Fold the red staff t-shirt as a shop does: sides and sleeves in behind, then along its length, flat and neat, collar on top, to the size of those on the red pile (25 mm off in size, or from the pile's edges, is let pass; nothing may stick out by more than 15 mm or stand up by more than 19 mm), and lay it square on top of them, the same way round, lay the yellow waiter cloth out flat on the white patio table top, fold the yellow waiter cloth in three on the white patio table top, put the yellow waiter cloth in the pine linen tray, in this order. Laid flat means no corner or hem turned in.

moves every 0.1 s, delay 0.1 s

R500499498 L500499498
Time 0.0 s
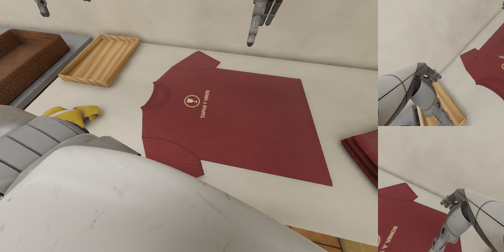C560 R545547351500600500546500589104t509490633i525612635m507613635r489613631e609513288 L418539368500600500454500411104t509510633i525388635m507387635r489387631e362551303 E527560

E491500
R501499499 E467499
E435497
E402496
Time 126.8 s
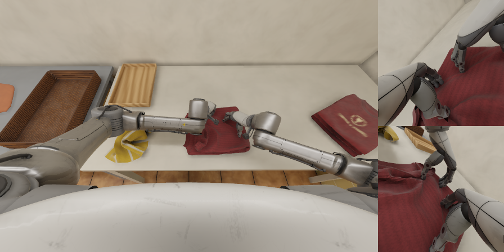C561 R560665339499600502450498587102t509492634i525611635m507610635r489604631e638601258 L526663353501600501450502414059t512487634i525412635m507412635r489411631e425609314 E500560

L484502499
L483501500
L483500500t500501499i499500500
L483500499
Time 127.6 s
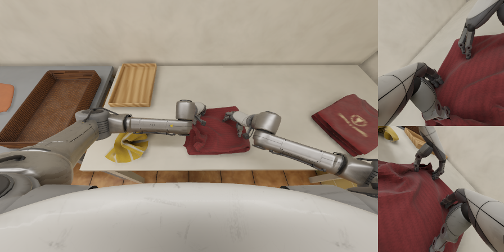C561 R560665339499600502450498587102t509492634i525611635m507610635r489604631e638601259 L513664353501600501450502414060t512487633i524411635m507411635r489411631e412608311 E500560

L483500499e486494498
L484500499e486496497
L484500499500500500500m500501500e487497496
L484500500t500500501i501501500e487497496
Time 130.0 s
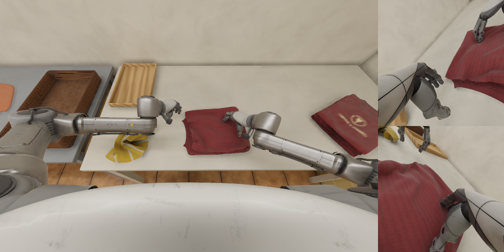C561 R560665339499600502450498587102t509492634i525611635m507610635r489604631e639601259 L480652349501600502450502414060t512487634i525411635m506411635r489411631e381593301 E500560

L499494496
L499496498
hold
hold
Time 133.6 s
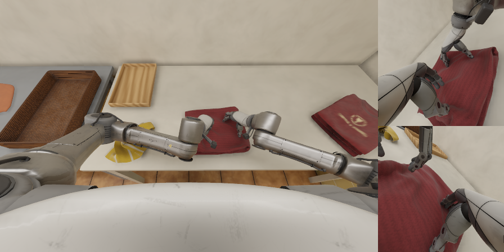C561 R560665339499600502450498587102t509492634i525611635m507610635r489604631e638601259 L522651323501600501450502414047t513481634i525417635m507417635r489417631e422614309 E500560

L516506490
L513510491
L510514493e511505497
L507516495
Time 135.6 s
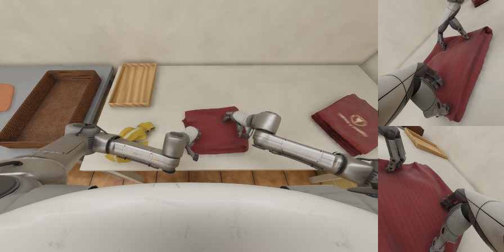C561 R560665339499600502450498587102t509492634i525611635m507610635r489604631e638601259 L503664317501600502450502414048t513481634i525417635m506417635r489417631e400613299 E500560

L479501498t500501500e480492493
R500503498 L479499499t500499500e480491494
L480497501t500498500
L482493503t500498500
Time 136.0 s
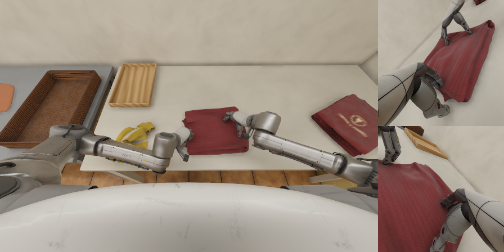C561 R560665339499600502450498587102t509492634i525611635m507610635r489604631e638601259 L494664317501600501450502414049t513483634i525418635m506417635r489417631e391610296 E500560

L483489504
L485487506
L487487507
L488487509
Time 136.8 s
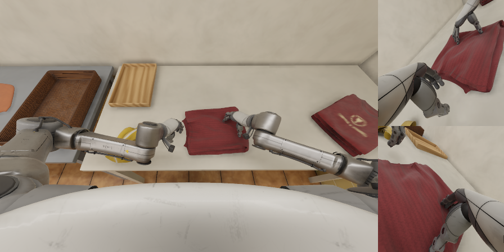C561 R560665339499600502450498587102t509492634i525611635m507610635r489604631e639601259 L483654324501600501450502414047t513481634i525418635m506418635r489417631e381597298 E500560

L496488511
L497490510
L498492508
L499495504
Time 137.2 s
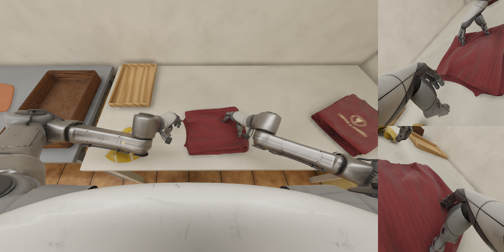C561 R560665339499600502450498587102t509492634i525611635m507610635r489604631e639601258 L481650329501600501450502414047t513481634i525418635m506418635r489417631e379592300 E500560

L499497502
L500498501
hold
hold
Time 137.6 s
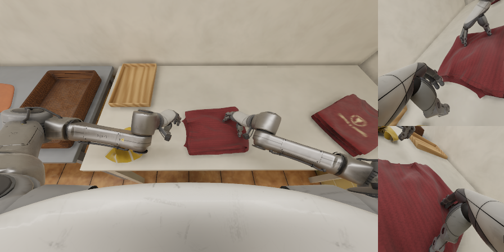C561 R560665339499600502450498587102t509492634i525611635m507610635r489604631e639601258 L481649330501600501450502414047t513481634i525418635m506418635r489417631e379592300 E500560

hold
R500499498t500507501i500496501m500497500 L499499501t500498500i500501500r500502500
R500494498499501500500t500514502i500492502m500495501 L499498503500501500500t500493499i500504499m500502499
R500486499t500521503i500488503m500493501 L500495506500502501500t500498500i500501500m500501500r500501500
R499478500499503500500t500519502i500489502m500493501r500499500 L500493510499502501500
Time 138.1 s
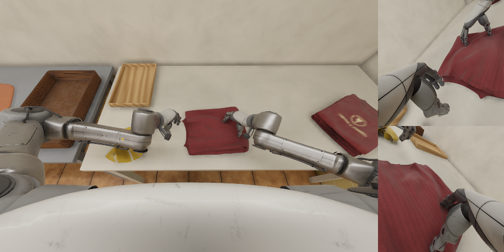C561 R560663338499600501451499587089t510501635i525606636m507606635r489604631e639599259 L481648331501600501449501414042t514478634i525420635m506419635r489418631e379590301 E500560

R498472501500506500500t499513500i500492501m500495500 L500491517499503500500
R495471502500509500500t498507499r500499500 L499490524500504500500t500502500
R492477504499511500500t497480497i500511498m500500499r500499500 L499491525500504500500t500501500e501480512
R494488503t497482497i500508497m500497499r500495500 L499494515
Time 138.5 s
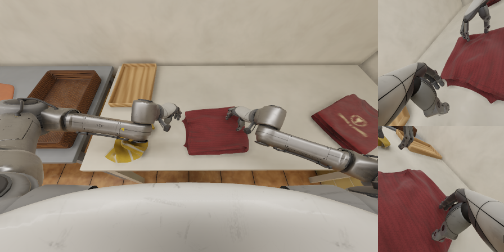C561 R559652339499600501460499592065t513517636i525596638m507600636r489603631e638599262 L481645340500600500444500417044t514479634i525419635m506418635r489418631e379583306 E500560

R498496501500502499500t498489498i500503498m500494500r500492500 L499498505
Rt501503499i500493499m500490500r500490500 L500499499
R499499498500500500500t501509500i500491500m500489501r500490500
Rt502510500i500490500m500489500r500489500
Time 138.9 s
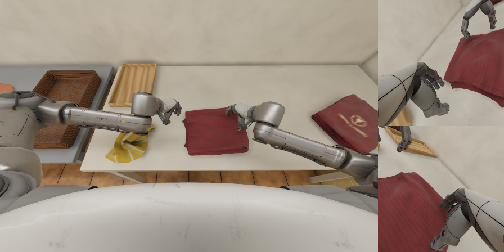C561 R558650340500600500464500593076t511504634i524599636m507593635r489593631e638600262 L481644342500600500443500418045t514480634i525419635m506418635r489418631e379582306 E500560

Rt502510500i500490500m500495500r500490500
Rt502510500i500489500m500495500r500495500
Rt501504500i500494500m500499500r500498500
Rt500506499i500497499m500495499r500499500
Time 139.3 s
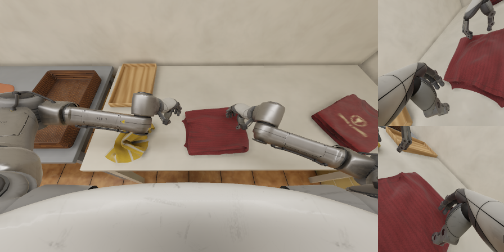C561 R558651340500600500464500593053t513516634i524586636m506584635r489583631e638600263 L481644342500600500444500417045t514480634i525419635m506418635r489418631e379582306 E500560

Rt500499500i500499500m500498500
Rt500502500i500497500r500499500
Rt500504500m500499500 B500500499
Rt500501500i500499500m500499500 B499502493
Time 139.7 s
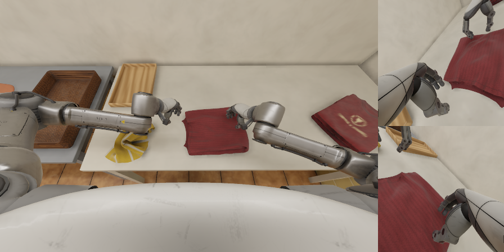C561 R558651340500600500464500593048t513518634i524583636m506582635r489582631e638600262 L481644342500600500444500417045t514480634i525419635m506418635r489418631e379582306 E500560

Rt500503500i500498500 B498505482
Rt500500501i500499500m500501500 B497507470
Rt500501500m500501500 B497510459
B496513449
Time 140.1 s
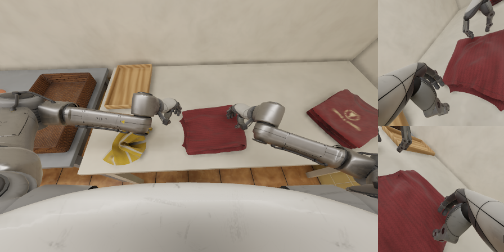C561 R558651340500600500464500593044t514520634i524581636m506581635r489582631e638600260 L481644342500600500444500417045t514480634i525419635m506418635r489418631e380582308 E500560

B495515439
B494517432
Rt500499500 B494519428
B494519425
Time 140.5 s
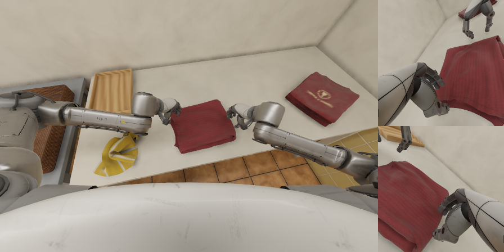C561 R558651340499600500464500593044t514521634i524581636m506582635r489582631e638600258 L481644342500600500444500417045t514480634i525419635m506418635r489418631e380582309 E500560

B494519423
B494519423
B494519426
B495517431
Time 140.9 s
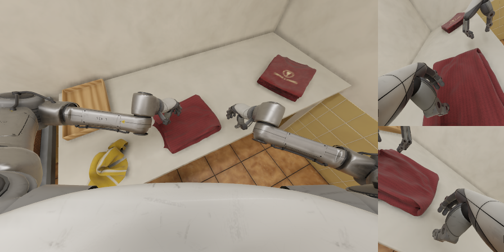C561 R558651340499600500464500593045t514520634i524581636m506582635r489582631e638600258 L481644342500600500444500417045t514480634i525419635m506418635r489418631e381582309 E500560

B495515438
B495513446
B496511456
B497509467
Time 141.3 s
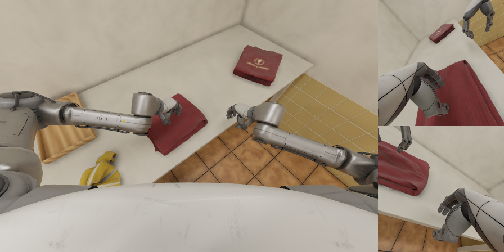C561 R558651340499600500464500593045t514520634i524581636m506582635r489582631e638600261 L481644342500600500444500417045t514480634i525419635m506418635r489418631e380582308 E500560

B498506479
B499502490
hold
hold
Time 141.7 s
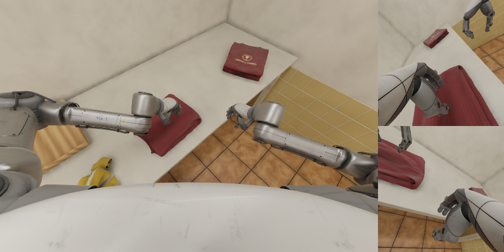C561 R558650340500600500464500593045t514520634i524581636m506582635r489582631e638600263 L481644342500600500444500417045t514480634i525419635m506418635r489418631e380582306 E500560

hold
hold
R497498500500502500500t500499500i500502500m500501500r500501500 L498499501t500502500i500498500m500499500r500499500
R495497501500503500500t500498500i500503500m500502500r500502500 L497499505500501500500i500497500m500498500r500498500
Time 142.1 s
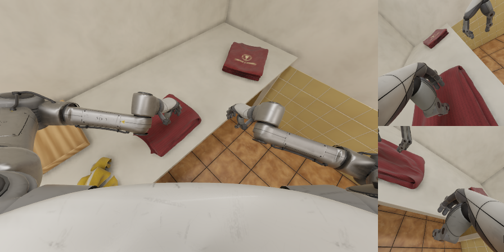C561 R558651340500600500464500593045t514520634i524581636m506582635r489582631e637600263 L481644342500600500444500417045t514480634i525419635m506418635r489418631e379582306 E500560

R491495504500506500500 L496499510500502500500t500502500r500498500
R487494506500510500500 L494499514500503500500i500499500
R483493507500512499500t500499500 L492499517500503500500t500501500
R481492508500513499500 L492498520500503500500
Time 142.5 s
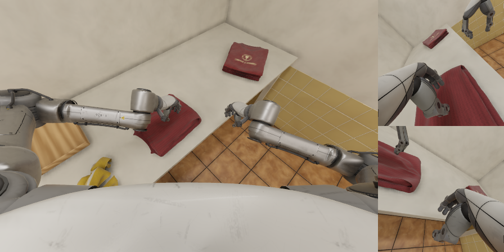C561 R553649342499600500476500597049t513519634i524584635m506583635r489584631e631607268 L479644348500600500441500420049t513481634i525416635m506417635r489416631e378578307 E500560

R480493508500514499500 L493498521500504500500
R481494508500514499500 L494499521500504500500
R481495508500514500500 L494499520501503499500
R481496508501514500500 L495498520501503499500
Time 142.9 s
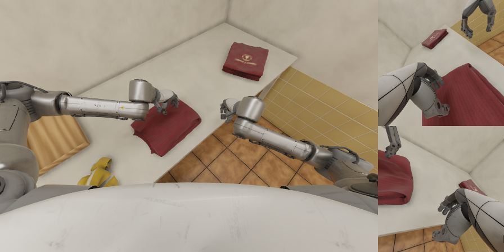C561 R545646346500600500497500600049t513518634i524584635m506583635r489584631e618616276 L477644357500600500436500423049t513482634i525416635m506417635r489416631e378574309 E500560

R481497508500514499500 L496499520500503500500e505488509
R482497508500514499500 L497499520500502500500e506487510
R482498508500514499500 L497499520500502500500e506491508
R482498508500514500500 L498499519501503500500e507493508
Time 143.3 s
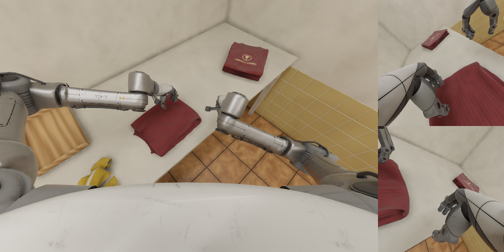C561 R537645350500600500518500598049t513518634i524584635m506583635r489584631e604622283 L475644366500600500433500426049t513482634i525416635m506417635r489416631e380569312 E500560

R482499507500514500500 L499498519e508493509
R482499507501514499500 L499499519500502500500e509495509
R482500508501514499500 L500500520500502500500e511496510
R482501508500513500500 L501502519501502500500e512497510
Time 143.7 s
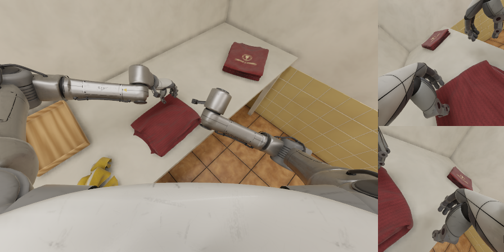C561 R529645354500600500539500592049t513518634i524584635m506583635r489584631e589626289 L474644375500600500430500428049t513482634i525416635m506417635r489416631e384566316 E500560

R483503507500513500500 L501504519501502500500
R483504508501514500500e459510501 L502505519
R483505508502514500500e437523482 L504506519501501499500
R484507506501514499500e439519480 L504507519501502499500
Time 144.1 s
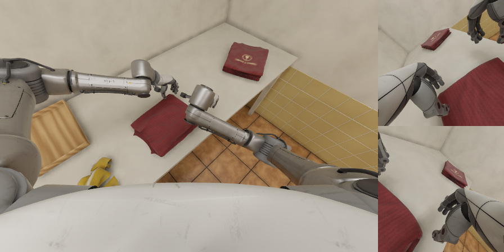C561 R522647358500600500557500582049t513518634i524584635m506583635r489584631e569631288 L475646384501600500429500430049t513482634i525416635m506417635r489416631e389566319 E500560

R485508504501512498500e455507490 L503507517
R488507504501510499500e467502496 L504507515
R492505503501508500500e477500498 L505505510501500500500
R495503501501505500500e487499500 L503502505
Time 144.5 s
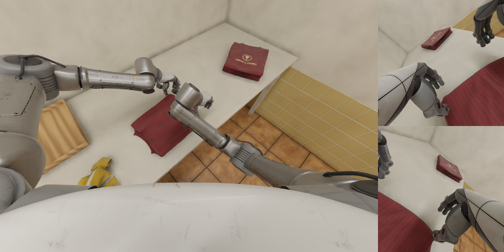C561 R516650360501600500571499571049t513518634i524584635m506584635r489584631e554633284 L477650392501600500427501431049t513482634i525416635m506417635r489416631e395566323 E500560

Re494499501
L501499499
hold
hold
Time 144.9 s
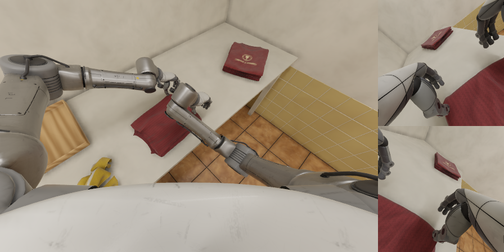C561 R514650361501600501573498569049t513518634i524584635m506584635r489584631e553633284 L477650393501600501427502431049t513482634i525416635m506417635r489416631e395566323 E500560

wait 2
R502499500
R503499500 L502499498
R503499499
hold
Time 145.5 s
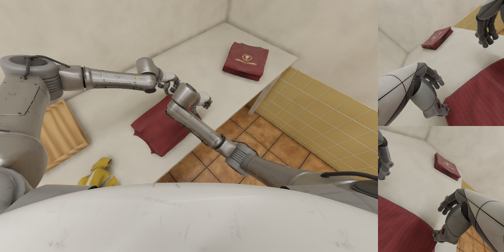C561 R515650361501600501573498569049t513518634i524584635m506584635r489584631e553633284 L477651393501600501427502431049t513482634i525416635m506417635r489416631e395567323 E500560

hold
R501502499 L501502499
R500506499500499500500 L501506499500501500500
R500509499500498500500 L501510499500501501500
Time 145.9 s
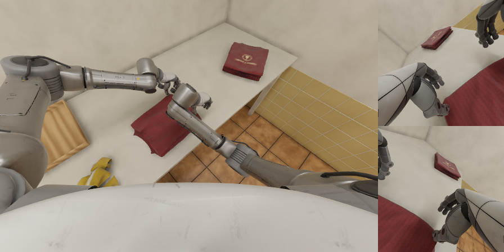C561 R515652361501600501572498569049t513518634i524584635m506584635r489584631e553634284 L477652393502600501427502432049t513482634i525416635m506417635r489416631e396567323 E500560

R501510499500497500500 L502513500499500502500
R502511500499497501500 L503515500499500502500
R502512500499498501500 L504514501499500502500
R502512499500498501500 L504514501
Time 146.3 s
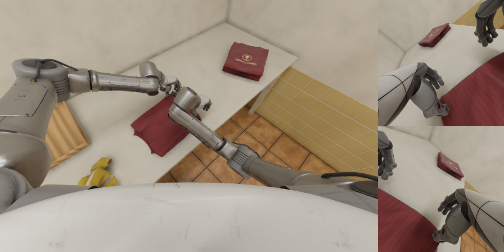C561 R515657361501600500570500572049t513518634i524584635m506584635r489584631e555635282 L478658393499600499427499432049t513482634i525416635m506417635r489416631e399570324 E500560

R502512499500498501500 L504512502
R501511500499499501500 L504510502
R502509500499500501500 L505508502
R502507500 L505505503
